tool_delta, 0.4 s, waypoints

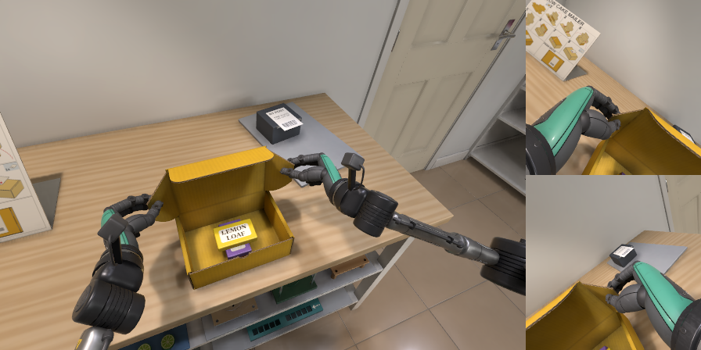R 70 436 443, -86 38 34, 36 0 93, 0, tips 16 40 124, 24 52 126, 7 53 124, -10 43 56, -22 41 51. L -202 432 332, 38 38 84, 91 1 -41, 0, tips 15 -39 123, 23 -53 124, 5 -52 125, -10 -43 56, -22 -42 50. Base. Camera 614, 2 72 70, 100 -3 0

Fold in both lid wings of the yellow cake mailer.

R505464518481500508501t502512496i497489496m499495497r500499500l501500500 L505528515521501491500t502488496i499504499m501509496r500500500l501501501 B500500500
